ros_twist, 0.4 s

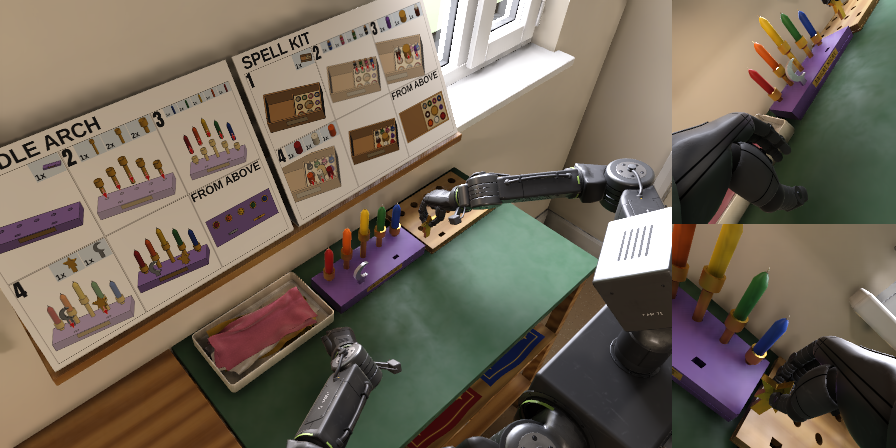R 595 -205 107, 10 5 -99, 99 3 10, 4, tips 13 33 104, 20 49 105, 5 49 104, -8 35 48, -18 35 43. L 467 186 69, 15 -7 -99, -88 45 -17, 38, tips 13 -14 105, 18 -64 105, 3 -64 105, -10 -65 102, -23 -67 92. Base. Camera 19 597 1091, 53 -45 -72, -65 -76 0

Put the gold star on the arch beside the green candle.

right_twist: {linear: {x: 0.007, y: 0.119, z: -0.008}, angular: {x: 0.00, y: 0.00, z: 0.00}}
right_gripper: {position: 0.000}
right_thumb: {thumb_x: 0.000, thumb_y: 0.000, thumb_z: 0.000}
right_index: {index_x: 0.000, index_y: 0.000, index_z: 0.000}
right_middle: {middle_x: 0.000, middle_y: 0.000, middle_z: 0.000}
right_ring: {ring_x: 0.000, ring_y: 0.000, ring_z: 0.000}
right_little: {little_x: 0.000, little_y: 0.000, little_z: 0.000}
left_twist: {linear: {x: 0.000, y: 0.000, z: 0.000}, angular: {x: 0.00, y: 0.00, z: 0.00}}
left_gripper: {position: 0.038}
left_thumb: {thumb_x: 0.000, thumb_y: 0.000, thumb_z: 0.000}
left_index: {index_x: 0.000, index_y: 0.000, index_z: 0.000}
left_middle: {middle_x: 0.000, middle_y: 0.000, middle_z: 0.000}
left_ring: {ring_x: 0.000, ring_y: 0.000, ring_z: 0.000}
left_little: {little_x: 0.000, little_y: 0.000, little_z: 0.000}
cmd_vel: {linear: {x: 0.000, y: 0.000}, angular: {z: 0.000}}
